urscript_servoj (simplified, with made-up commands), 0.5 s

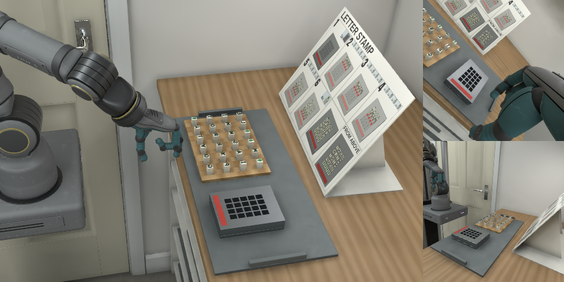R joints 4 -20 -39 114 15 55 -51, 335 -209 228, 0 0 -100, 100 0 0, 32, tips 13 8 105, 13 69 105, 5 37 63. Torso joints 534. Base. Camera 232 -1017 913, 19 76 -63, 98 -22 3
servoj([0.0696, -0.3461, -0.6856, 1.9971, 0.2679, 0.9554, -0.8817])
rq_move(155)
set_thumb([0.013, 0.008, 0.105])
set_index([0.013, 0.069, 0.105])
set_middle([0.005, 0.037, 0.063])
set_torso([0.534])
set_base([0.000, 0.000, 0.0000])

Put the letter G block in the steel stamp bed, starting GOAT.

servoj([-0.0302, -0.2243, -0.4942, 2.2168, 0.3378, 0.5664, -0.7194])
rq_move(193)
set_thumb([0.013, 0.018, 0.105])
set_index([0.013, 0.062, 0.105])
set_middle([0.006, 0.037, 0.062])
set_base([0.000, 0.000, 0.0003])
